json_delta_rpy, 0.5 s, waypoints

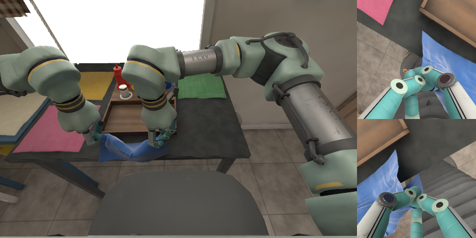R 361 44 114, 0 -9 -100, -85 -52 5, 10, tips 0 -1 146, -13 2 141, -22 13 145. L 354 268 114, 0 8 -100, 88 -48 -4, 5, tips 0 2 144, -17 11 133, 6 -7 137. Base. Head 0 50. Camera 102 2 511, 64 0 -77, 0 -100 0

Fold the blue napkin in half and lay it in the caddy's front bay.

{"right": {"position": {"x": 0.2, "y": -2.5, "z": -0.3}, "grip": 0.08, "thumb": {"thumb_x": 0.0, "thumb_y": 10.3, "thumb_z": -6.0}, "index": {"index_x": -0.7, "index_y": -10.5, "index_z": -3.6}, "middle": {"middle_x": 8.2, "middle_y": -4.8, "middle_z": -3.6}}, "left": {"position": {"x": 0.1, "y": 8.2, "z": 0.1}, "grip": 0.00, "thumb": {"thumb_x": 0.0, "thumb_y": -4.3, "thumb_z": -2.7}, "index": {"index_x": 6.1, "index_y": -3.6, "index_z": 5.8}, "middle": {"middle_x": -9.0, "middle_y": 4.5, "middle_z": 3.3}}, "base": {"forward": 0.8, "left": 0.0, "turn_left": 0.0}, "head": {"pan": -0.6, "tilt": -0.2}}
